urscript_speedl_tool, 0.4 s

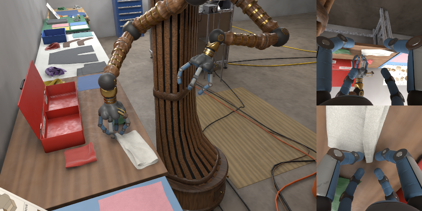R -245 720 968, 0 100 0, -100 0 0, 45, tips 0 -32 179, 32 0 178, 0 32 179, -32 0 178. L 152 549 1120, -49 82 -30, 87 40 -29, 100, tips 0 60 179, 60 0 179, 0 -60 179, -60 0 179. Base. Camera 1599, -2 51 86, 100 3 0

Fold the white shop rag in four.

speedl(in_tool([0.001, -0.001, 0.020, 0.00, 0.00, 0.00]), a=5) # right
rq_move(196) # right
set_thumb([0.000, 0.000, 0.000]) # right
set_index([0.000, 0.000, 0.000]) # right
set_middle([0.000, 0.000, 0.000]) # right
set_ring([0.000, 0.000, 0.000]) # right
speedl(in_tool([0.000, 0.000, 0.000, 0.00, 0.00, 0.00]), a=5) # left
rq_move(124) # left
set_thumb([0.000, 0.000, 0.000]) # left
set_index([0.000, 0.000, 0.000]) # left
set_middle([0.000, 0.000, 0.000]) # left
set_ring([0.000, 0.000, 0.000]) # left
set_base([0.000, 0.000, 0.000])
